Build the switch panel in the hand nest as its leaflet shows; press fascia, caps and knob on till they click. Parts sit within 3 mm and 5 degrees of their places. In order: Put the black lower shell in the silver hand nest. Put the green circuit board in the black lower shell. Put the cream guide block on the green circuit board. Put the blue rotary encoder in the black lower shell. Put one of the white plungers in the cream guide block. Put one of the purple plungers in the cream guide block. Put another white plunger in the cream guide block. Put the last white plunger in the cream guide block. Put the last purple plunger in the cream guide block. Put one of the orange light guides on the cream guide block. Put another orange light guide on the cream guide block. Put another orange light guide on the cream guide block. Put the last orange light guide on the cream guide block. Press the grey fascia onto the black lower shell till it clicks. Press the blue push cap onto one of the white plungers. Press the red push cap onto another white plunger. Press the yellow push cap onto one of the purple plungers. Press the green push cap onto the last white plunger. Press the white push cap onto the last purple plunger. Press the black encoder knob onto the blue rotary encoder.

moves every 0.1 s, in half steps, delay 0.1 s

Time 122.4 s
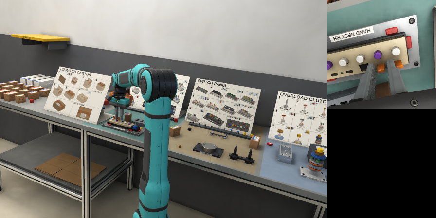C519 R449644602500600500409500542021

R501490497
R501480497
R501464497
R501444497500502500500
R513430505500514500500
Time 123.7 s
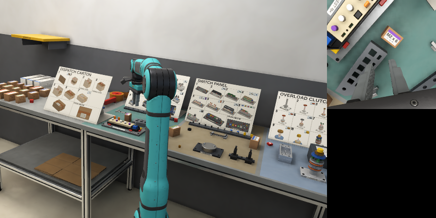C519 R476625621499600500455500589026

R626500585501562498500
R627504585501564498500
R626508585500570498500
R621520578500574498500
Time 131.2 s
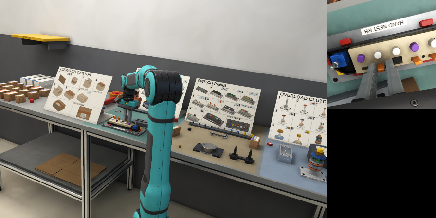C519 R462644596500600500409500542021

hold
R501492497
R501482497
R502464499
R502444499502502499500
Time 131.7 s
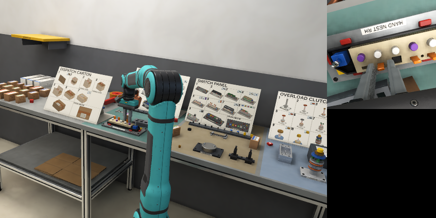C519 R462642596500600500409500542021

R511430506502514499500
R527422516500532500500
R554430538500554500505
R582448562500570500500
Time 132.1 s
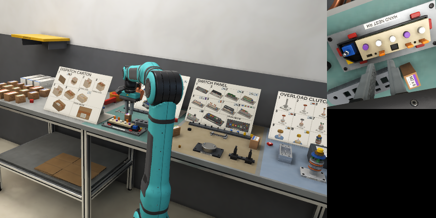C519 R466629599500600500417500556026

R603468577500576500500
R615482585500574500500
R620490588499570499500
R622494588500564497500
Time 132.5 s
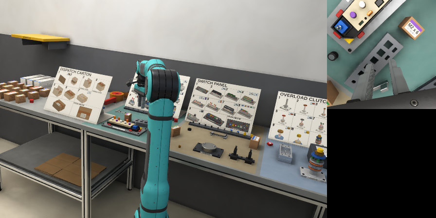C519 R485625614499600500450500587026

R622498588501562498500
R622500589501562498500
R622504588501566498500
R621508590500572498500
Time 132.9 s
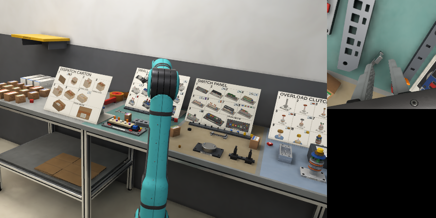C519 R506625630499600500487500599026

R612522583502576498500
R599540572502576498500
R574556553502564498500
R544562531500544498500
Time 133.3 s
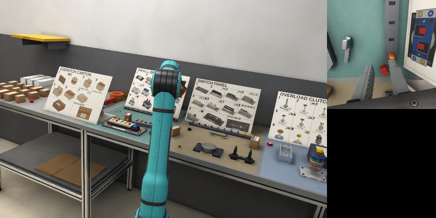C519 R524631643500600500532500595026

R519552513499524498500
R505536502
R502516499502504499500
hold
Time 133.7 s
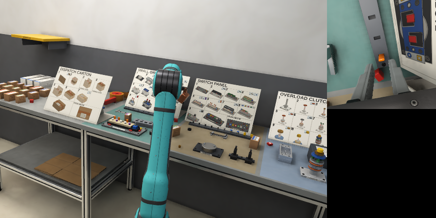C519 R527639646501600500542500591026

R501498497
R501498497
hold
hold
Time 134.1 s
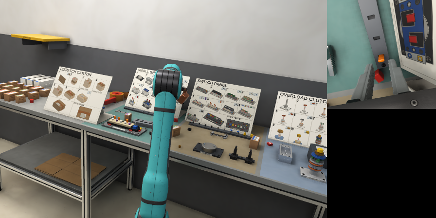C519 R527639645501600500542500591026

R501506497
R501518497501498502500
R501534497
R501540497
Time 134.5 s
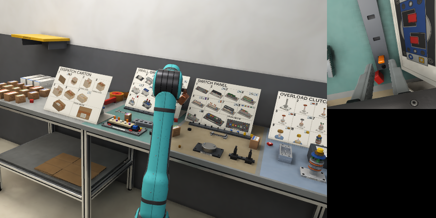C519 R527642646500600500542500591026

R500534496
R501520497500500500500
R501508497
R501504497
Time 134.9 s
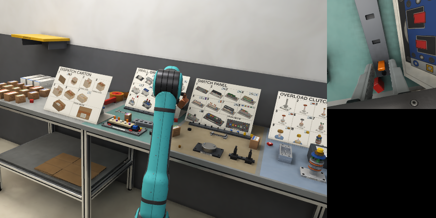C519 R527647645500600500541500591026

R501502497500500500474
hold
hold
hold
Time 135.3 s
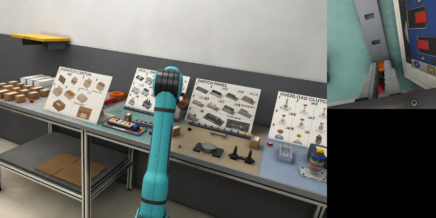C519 R527648645500600500542500591011

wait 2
R501488497
R501476497
R501456497
R498440496500498500500
R494422492500490500500
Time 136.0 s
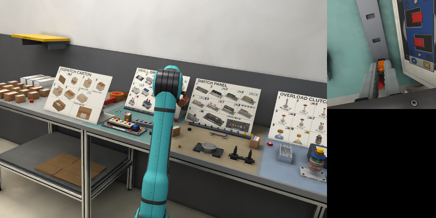C519 R527642645500600500541500591011

R485410482500478500500
R462412464500456500500
R436424441500436500500
R411448419500424500500
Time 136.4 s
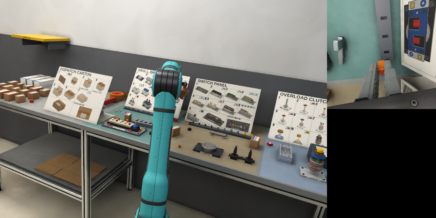C519 R519626639500600500513500599011

R399466404500424502500
R392484398500428502500
R389492397500432502500
R389496397498436500500
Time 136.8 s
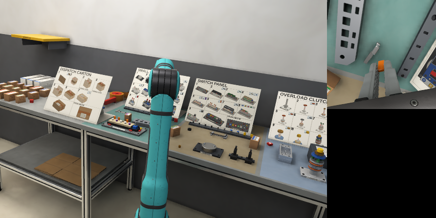C519 R502624623500600500474500597011

R389498398498436501500
R389500396499434502500
R390504397499428502500
R397512404499424502500
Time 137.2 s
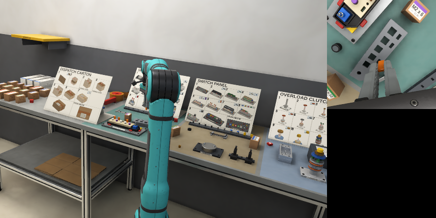C519 R483624605501600500438500578011

R408522416499424502500
R434538439500436503500
R460552460500452503500
R483560480499472503500
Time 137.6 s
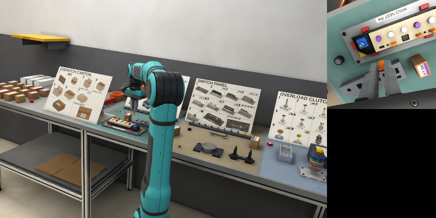C519 R469630593500600500411500546011

R494560492
R498544496500498500500
R501524497
R501508497
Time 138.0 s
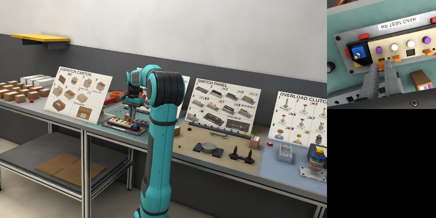C519 R468639593500600499409500542011

hold
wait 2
R500498500
R500500500
R502506499
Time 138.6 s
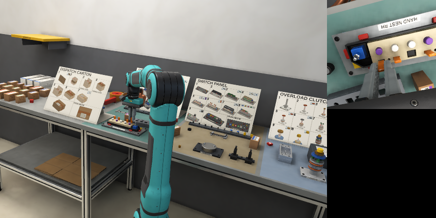C519 R468639593500600499409500542011

R501510497
R501512497
R501512497
R501512497
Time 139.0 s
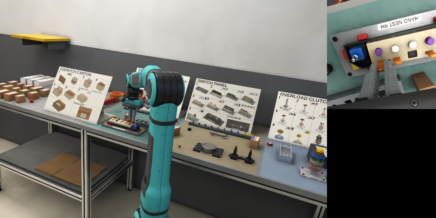C519 R468641593500600499409500542011

R501510497
R501508497
R501504497
hold
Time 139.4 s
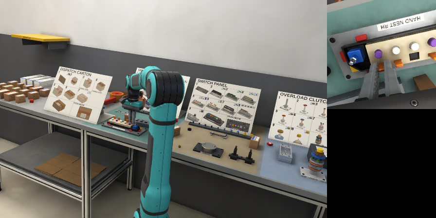C519 R468644593500600499409500542011

hold
hold
R501498497500500500510
hold
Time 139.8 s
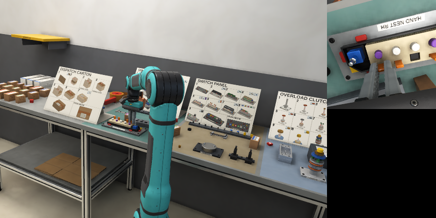C519 R469644593500600499409500542021

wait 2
R499492498
R499480498
R501460497
R502440499502502499500
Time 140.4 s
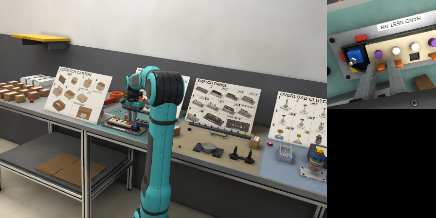C519 R468642593500600499409500542021

R507424501502516499500
R514420507500536500500
R527428514500560500540
R543450524500578500540
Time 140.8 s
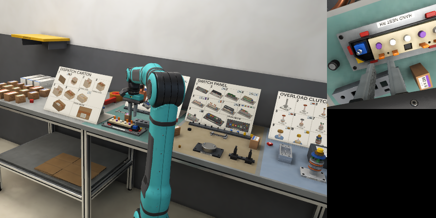C519 R470630594500600500415500553021

R558470533500590500540
R569486540500594500526
R574494542500596500500
R573500541501596498500
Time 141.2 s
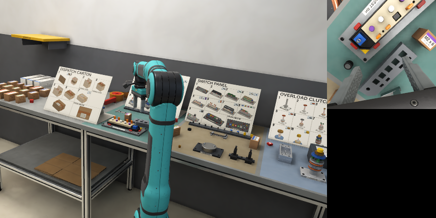C519 R480625600500600500455500590070

R567510536501594498500
R556522532500588498500
R540538522500574498500
R525552511500554498500
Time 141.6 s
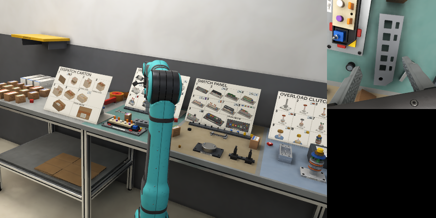C519 R491627607500600500511500599070

R512552502500532500500
R504536499
R501516498
R499504498
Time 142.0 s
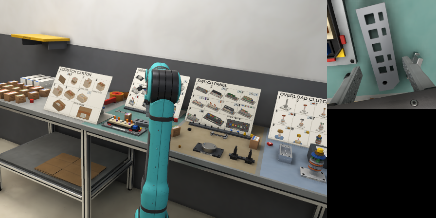C519 R494636608500600500530500595070

hold
hold
R501508497
R501522497502500499500
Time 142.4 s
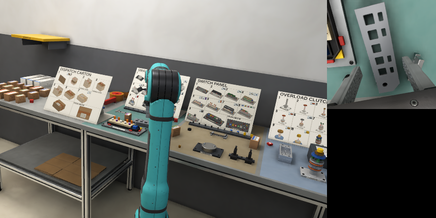C519 R494637608500600500530500595070

R501544497
R501560497
R501566496
R501558497
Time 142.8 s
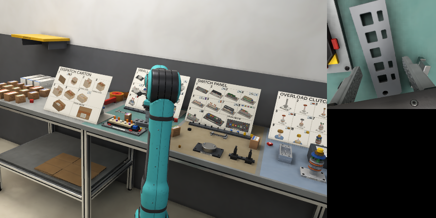C519 R494648608500600500530500595070

R501540497
R501522497
R501510497
hold
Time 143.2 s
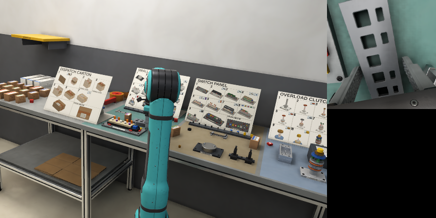C519 R494652608500600500530500595070

R501500497
R501498497500502500460
R499498498500502500460
R499498498500500500460
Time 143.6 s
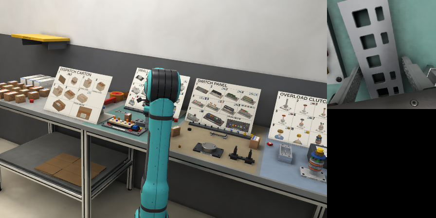C519 R494653608500600500531500595056

R499498498500500500490
R501498497500500500490
R501498497500500500490
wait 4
R501488497
R501476497
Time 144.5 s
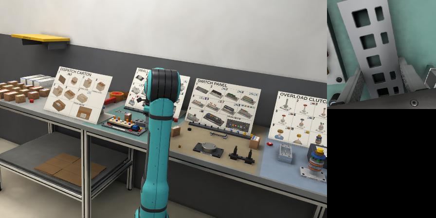C519 R494652608500600500531500595056

R501454497
R499432496
R494408496
R485394492500502500500
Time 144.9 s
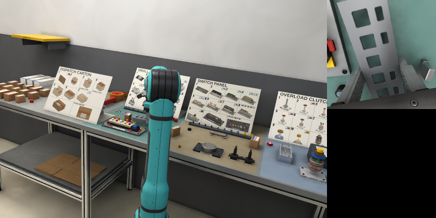C519 R493640608500600500531500595056

R460402481500506500500
R433424469500508500500
R406454458500510500500
R394476453500508500500
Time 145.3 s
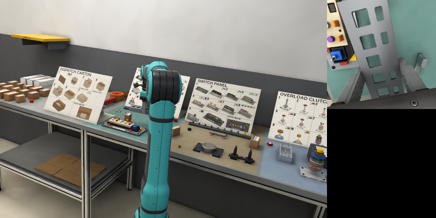C519 R483628604501600500535499594056

R388494450501508502500
R391506450501508502500
R403528457499510503500
R425550466499508503500
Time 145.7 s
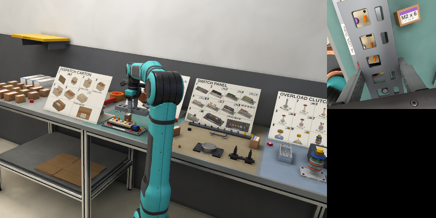C519 R464629596501600501540499592056

R456564480499506503500
R480562489
R496544495
R501526497
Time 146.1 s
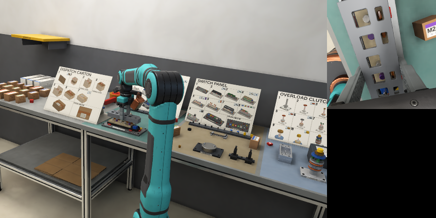C519 R458640593500600500542500591056

R501508497
hold
hold
R501500497
R501502497
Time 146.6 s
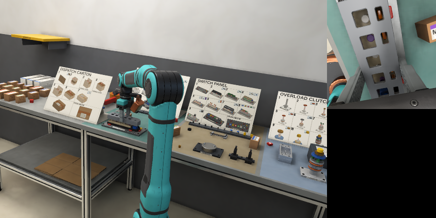C519 R458641593500600500542500591056

R501506497
R499510498
R499514498
R501514497
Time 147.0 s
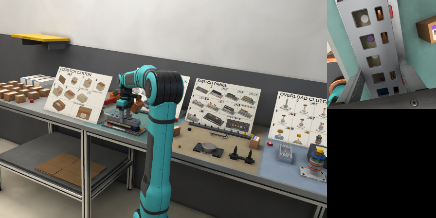C519 R458643593500600500542500591056

R501514497
R501514497
R501516497
R501520497
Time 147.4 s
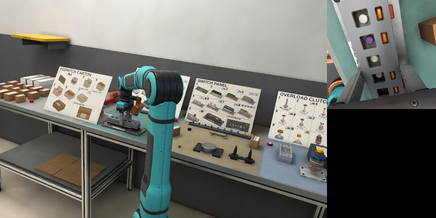C519 R458646593500600500542500591056

R501524497
R499528498
R499528498
R499526498
R499516498
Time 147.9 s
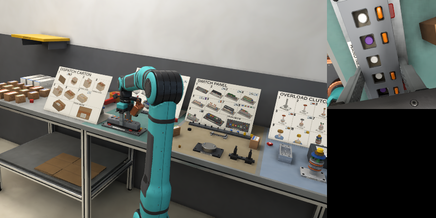C519 R458646593500600500542500591056

R499504498
R499496498
R499490498
R499488498
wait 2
